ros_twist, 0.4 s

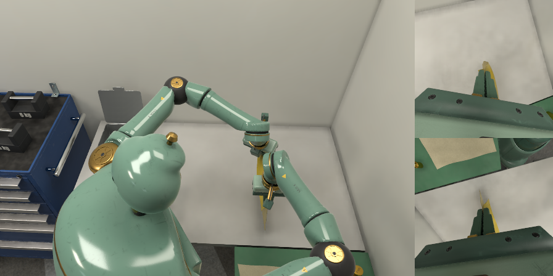R 464 -12 217, 3 5 -100, -82 58 0, 2. L 577 159 225, 38 19 -91, 45 -90 0, 2. Base. Camera 12 -391 1131, 35 58 -74, 85 -52 -1

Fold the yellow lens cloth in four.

right_twist: {linear: {x: -0.090, y: 0.078, z: 0.042}, angular: {x: 0.00, y: 0.00, z: 0.00}}
right_gripper: {position: 0.000}
left_twist: {linear: {x: -0.088, y: 0.078, z: 0.044}, angular: {x: 0.00, y: 0.00, z: 0.00}}
left_gripper: {position: 0.000}
cmd_vel: {linear: {x: 0.000, y: 0.000}, angular: {z: 0.000}}
